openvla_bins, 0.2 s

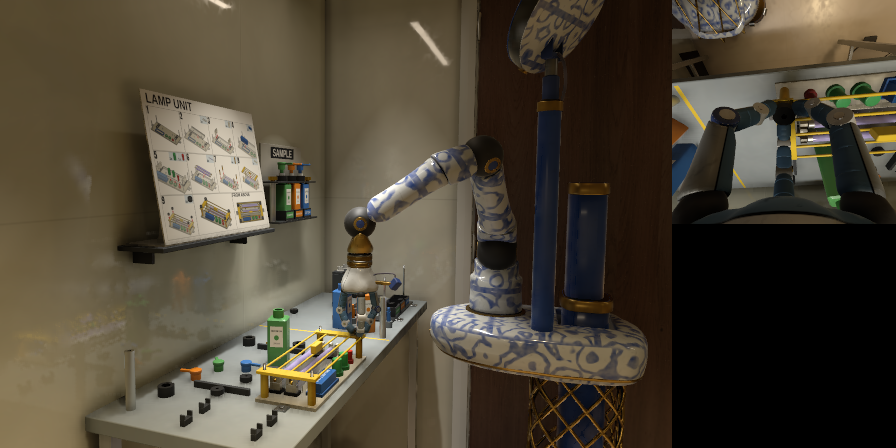R 55 247 1253, 0 100 8, -83 4 -55, 20, tips 0 -18 146, 15 10 146, -16 9 146. Base. Camera 430, 0 -100 -8

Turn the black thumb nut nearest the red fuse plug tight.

128 128 127 128 212 135 9 128 128 128 128 128 128 128 128 128 128 128 128
